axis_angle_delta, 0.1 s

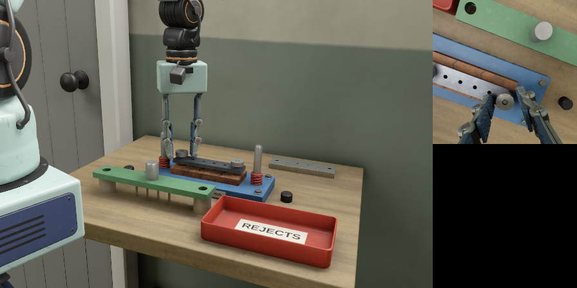R 441 59 81, 0 -1 -100, -81 59 0, 39. Base. Camera -134 -499 355, 74 59 -31, 63 -77 3

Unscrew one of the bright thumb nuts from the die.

rotation: 0.00 0.00 -1.00 5.5; gripper: 0.0
